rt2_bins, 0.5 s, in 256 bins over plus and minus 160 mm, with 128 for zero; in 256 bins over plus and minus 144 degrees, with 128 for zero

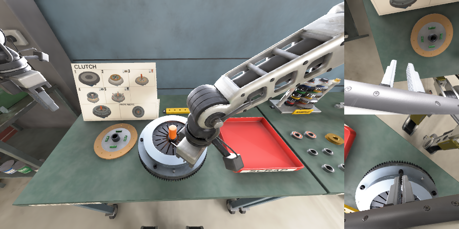R 274 -61 147, 0 0 -100, -77 63 0, 5. L 419 419 233, 0 0 -100, -34 -94 0, 24. Base. Head 0 45. Camera 121 0 490, 71 0 -71, 0 -100 0

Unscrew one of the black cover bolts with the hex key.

0 129 124 128 128 128 72 254 128 128 128 128 128 128 200 128 128 128 128 128
